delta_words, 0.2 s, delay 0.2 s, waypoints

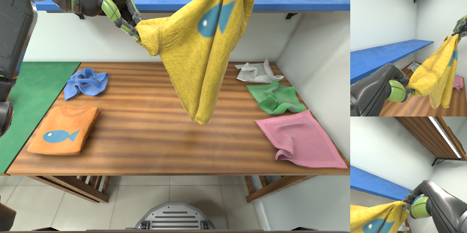R 125 35 339, 8 77 63, 31 -62 72, 0, tips 17 38 125, 22 52 126, 8 51 126, -13 47 121, -28 49 109. L -89 170 408, 63 74 -24, -57 22 -79, 0, tips 15 -39 125, 22 -52 126, 6 -48 125, -12 -46 122, -28 -85 110. Base. Head 0 52. Camera 489, 0 78 62, 100 0 0

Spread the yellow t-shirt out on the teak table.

R right 30 down 6 near 11 tipnear 3 cw 3 tipleft 1t505542475i496474487m496487493r500501500l500501500 L left 1 up 53 away 25 tipaway 11 tipleft 4t506458475i497527486m500511494r500499500l500497499 B500499500 E501500
